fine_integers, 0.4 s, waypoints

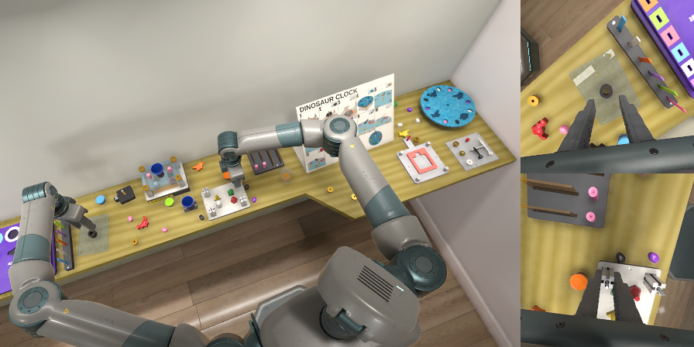R 633 31 902, 0 0 -100, -100 7 0, 19. L 670 586 935, 0 0 -100, 55 83 0, 42. Base. Camera 61 143 2041, 44 -16 -88, -40 -92 -3
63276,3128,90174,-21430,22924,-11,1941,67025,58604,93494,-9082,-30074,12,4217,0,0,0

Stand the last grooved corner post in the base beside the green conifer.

63307,3129,90302,-21438,22933,-9,3441,67042,58592,93489,-9082,-30073,19,4217,-2,-1,1
